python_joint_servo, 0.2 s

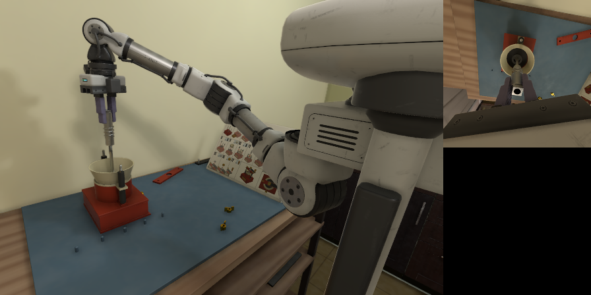R joints 15 112 -74 67 -75 113 37, 774 203 1223, 0 0 -100, 35 -94 0, 22. Torso joints 678. Base. Camera 90 435 1362, 65 -69 -30, -71 -70 7
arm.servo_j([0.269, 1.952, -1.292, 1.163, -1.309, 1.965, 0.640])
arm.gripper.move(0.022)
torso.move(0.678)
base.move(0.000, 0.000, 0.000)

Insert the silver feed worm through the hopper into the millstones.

arm.servo_j([0.274, 1.945, -1.293, 1.175, -1.310, 1.959, 0.645])
arm.gripper.move(0.000)
